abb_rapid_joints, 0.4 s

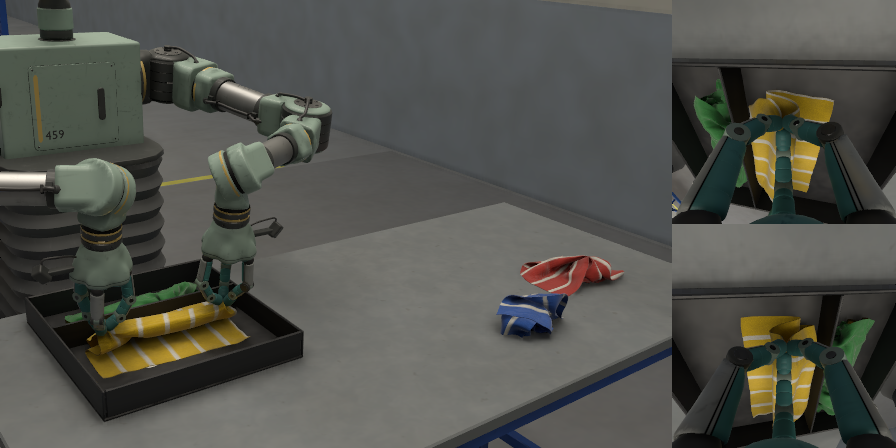R joints 81 26 -88 90 -128 113 57, 494 -111 69, -15 -1 -99, -86 50 13, 1, tips 0 -5 146, 6 8 146, -9 5 144. L joints 82 24 -89 87 -125 111 57, 499 104 67, -17 0 -99, 85 50 -14, 2, tips 0 6 146, 6 -6 146, -10 -7 144. Torso joints 395. Base. Camera 1595 -488 655, -75 57 -34, 59 81 4
T_ROB_R: MoveAbsJ [81.0,25.7,-87.7,90.4,-127.6,113.0,57.4], vmax, fine, tool0;
T_ROB_R: g_MoveTo 1.1;
T_ROB_R: Set_thumb [0.0,-4.8,145.9];
T_ROB_R: Set_index [6.4,7.8,145.8];
T_ROB_R: Set_middle [-9.3,5.5,144.0];
T_ROB_L: MoveAbsJ [81.9,24.0,-89.3,87.4,-125.2,111.5,57.3], vmax, fine, tool0;
T_ROB_L: g_MoveTo 1.8;
T_ROB_L: Set_thumb [0.0,6.3,146.1];
T_ROB_L: Set_index [6.0,-6.2,146.3];
T_ROB_L: Set_middle [-9.7,-6.6,143.9];
Set_torso [394.9];
Set_base [0.0,0.0,0.0];

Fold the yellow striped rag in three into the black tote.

T_ROB_R: MoveAbsJ [81.2,19.8,-90.6,72.4,-123.0,114.5,44.7], vmax, fine, tool0;
T_ROB_R: g_MoveTo 25.3;
T_ROB_R: Set_thumb [0.0,19.0,129.7];
T_ROB_R: Set_index [-21.3,-12.3,120.6];
T_ROB_R: Set_middle [16.2,-9.6,123.6];
T_ROB_L: MoveAbsJ [81.8,17.7,-92.3,68.1,-120.5,113.2,43.4], vmax, fine, tool0;
T_ROB_L: g_MoveTo 25.0;
T_ROB_L: Set_thumb [0.0,-18.4,129.4];
T_ROB_L: Set_index [-22.7,13.1,119.9];
T_ROB_L: Set_middle [15.6,8.7,124.1];
Set_base [0.0,-0.1,0.0];
